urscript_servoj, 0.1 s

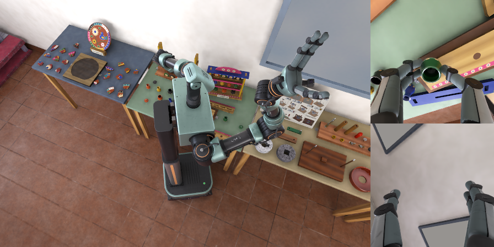R joints 103 -10 102 -35 -40 -76, 322 -258 2088, 22 -31 93, 15 95 28, 126, tips 0 -75 146, 12 74 147, -12 74 147. L joints -58 50 94 46 -36 121, 64 492 830, -3 0 -100, 45 -89 -1, 35, tips 0 26 145, 12 -26 147, -12 -26 147. Torso joints 922. Base. Camera -34 -596 2553, 3 44 -90, 99 -12 -3
servoj([1.7989, -0.1725, 1.7733, -0.6168, -0.7061, -1.3235]) # right
rq_move(0) # right
set_thumb([0.000, -0.075, 0.146]) # right
set_index([0.012, 0.074, 0.147]) # right
set_middle([-0.012, 0.074, 0.147]) # right
servoj([-1.0188, 0.8721, 1.6325, 0.8094, -0.6258, 2.1143]) # left
rq_move(184) # left
set_thumb([0.000, 0.026, 0.145]) # left
set_index([0.012, -0.026, 0.147]) # left
set_middle([-0.012, -0.026, 0.147]) # left
set_torso([0.922])
set_base([0.000, 0.000, 0.0000])

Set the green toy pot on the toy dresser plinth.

servoj([1.7994, -0.1737, 1.7733, -0.6165, -0.7060, -1.3250]) # right
servoj([-1.0172, 0.7835, 1.7076, 0.6617, -0.6689, 2.0317]) # left
rq_move(214) # left
set_thumb([0.000, 0.015, 0.142]) # left
set_index([0.012, -0.017, 0.145]) # left
set_middle([-0.012, -0.018, 0.145]) # left
set_base([0.000, 0.000, -0.0004])
